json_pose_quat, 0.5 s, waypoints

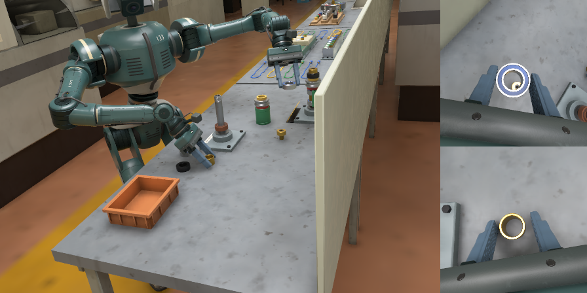R 552 -35 16, 44 41 -80, 68 -73 0, 48. L 598 274 200, 53 -31 -79, -50 -87 0, 46. Base. Camera 1579 -593 617, -78 46 -43, 55 83 -11
{"right": {"position": [0.552, -0.035, 0.016], "rotation": [0.117, -0.881, -0.349, -0.298], "gripper": 0.048}, "left": {"position": [0.598, 0.274, 0.200], "rotation": [0.084, 0.914, -0.246, 0.311], "gripper": 0.046}, "base": [0.000, 0.000, 0.000]}

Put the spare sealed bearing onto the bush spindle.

{"right": {"position": [0.536, -0.015, 0.130], "rotation": [0.146, -0.843, -0.433, -0.284], "gripper": 0.067}, "left": {"gripper": 0.036}}
